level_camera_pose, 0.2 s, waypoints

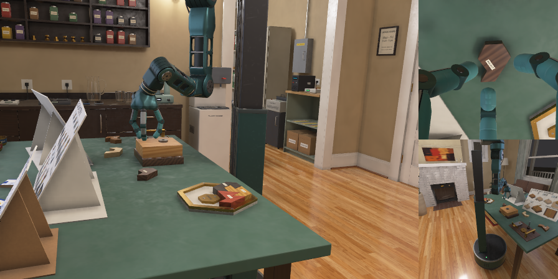R -220 245 1249, 0 100 0, 89 0 -45, 39, tips 0 -22 153, 34 20 153, -19 11 153. Base. Camera 386, 1 20 98, 100 -3 0
R445561562500600500589500455039t500500500i500500500m500500500 B500500500

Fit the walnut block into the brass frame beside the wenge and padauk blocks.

B507500516
